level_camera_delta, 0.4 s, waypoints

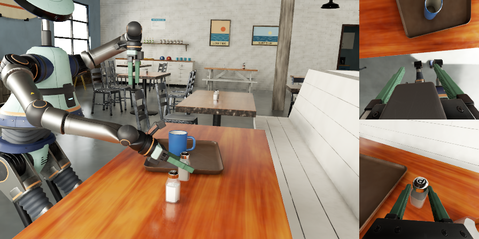R 40 375 1046, 85 49 21, 23 1 -97, 44. L -202 139 1498, 0 100 0, -19 0 -98, 80. Camera 439, 1 20 98, 100 -3 0

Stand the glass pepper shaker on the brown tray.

R500460561500490500494 L500500500
